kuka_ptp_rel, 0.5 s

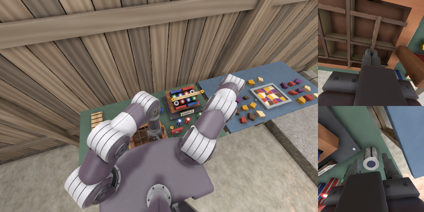R joints 54 70 15 66 -1 29 -31, 337 -576 59, 0 -1 -100, -38 -92 1, 57. L joints -53 54 32 94 45 0 7, 257 -73 49, 0 0 -100, 0 -100 0, 5. Torso joints 887. Base. Camera 7 -25 908, 50 -16 -85, -31 -95 0

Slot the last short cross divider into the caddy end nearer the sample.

R: PTP_REL {A1 -0.05, A2 0.79, A3 -0.22, A4 -0.75, A5 -0.04, A6 0.19, A7 0.08}
L: PTP_REL {A1 0.14, A2 1.24, A3 1.14, A4 -2.40, A5 -0.10, A6 0.03, A7 -0.04}
L: GRIP(0.3)
